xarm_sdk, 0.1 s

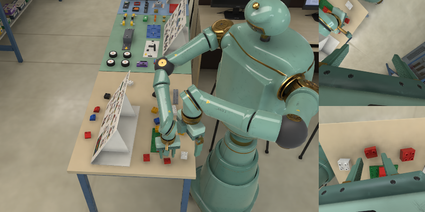R 432 -37 49, 0 -1 -100, 94 -33 0, 47. L 451 149 375, 0 0 -100, 0 100 0, 110. Base. Camera 851 701 1213, -32 -64 -70, -89 45 0
right.set_servo_cartesian([432.5, -36.7, 48.6, 179.8, 0.8, 70.6])
right.set_gripper_position(359)
left.set_servo_cartesian([451.2, 149.1, 374.8, 179.8, 0.3, -180.0])
left.set_gripper_position(850)
base.move(0.0, 0.0, 0.0)

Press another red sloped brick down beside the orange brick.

right.set_servo_cartesian([433.4, -35.8, 47.1, 179.5, 0.7, 70.9])
left.set_servo_cartesian([451.1, 149.1, 374.9, 179.8, 0.3, -180.0])
base.move(0.0, -0.1, 0.0)
